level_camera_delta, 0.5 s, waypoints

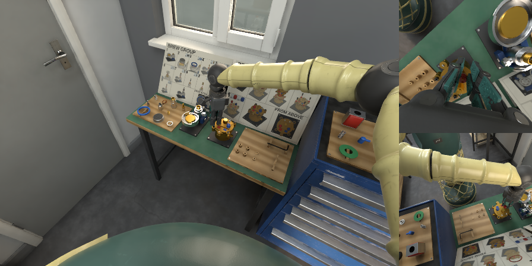R 73 619 646, 0 100 0, -14 0 99, 17. Camera 1472, 0 74 67, 100 0 0

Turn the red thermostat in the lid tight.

R502500513500578500510
